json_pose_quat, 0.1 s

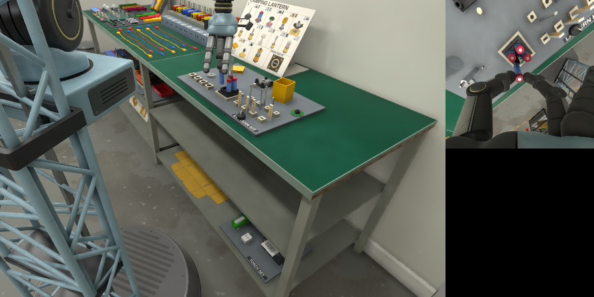R 598 -174 923, -12 -4 -99, -97 -18 13, 12, tips 0 -19 175, 30 126 155, 0 16 177, -30 126 155. Camera -335 -523 1288, 75 27 -60, 36 -93 2
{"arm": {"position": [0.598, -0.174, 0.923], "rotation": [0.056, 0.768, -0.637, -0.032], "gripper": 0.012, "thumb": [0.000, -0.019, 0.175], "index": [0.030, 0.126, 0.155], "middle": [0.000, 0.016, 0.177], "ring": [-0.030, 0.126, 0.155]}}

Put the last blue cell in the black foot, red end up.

{"arm": {"position": [0.596, -0.187, 0.914], "rotation": [0.060, 0.767, -0.638, -0.031], "gripper": 0.000, "thumb": [0.000, -0.008, 0.171], "middle": [0.000, 0.003, 0.172]}}
